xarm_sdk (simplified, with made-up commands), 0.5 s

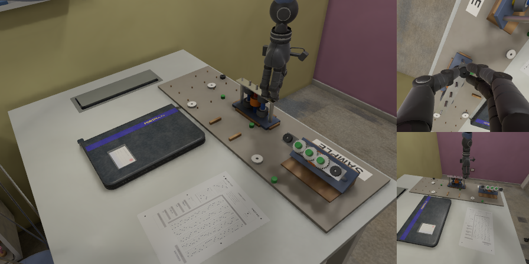R 632 -810 149, -3 0 -100, -96 29 3, 13, tips 0 -18 176, 15 17 177, -15 18 178. Base. Camera -230 -836 705, 72 25 -65, 27 -96 -7
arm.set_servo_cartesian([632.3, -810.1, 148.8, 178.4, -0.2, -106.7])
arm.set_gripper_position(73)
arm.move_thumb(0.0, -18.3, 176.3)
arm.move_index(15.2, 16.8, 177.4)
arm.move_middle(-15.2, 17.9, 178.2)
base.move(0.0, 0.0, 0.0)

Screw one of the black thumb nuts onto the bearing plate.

arm.set_servo_cartesian([630.5, -811.1, 149.5, 178.4, -0.2, -161.3])
arm.set_gripper_position(0)
arm.move_thumb(0.0, -8.7, 172.6)
arm.move_index(15.2, 11.0, 175.5)
arm.move_middle(-15.2, 9.2, 175.4)
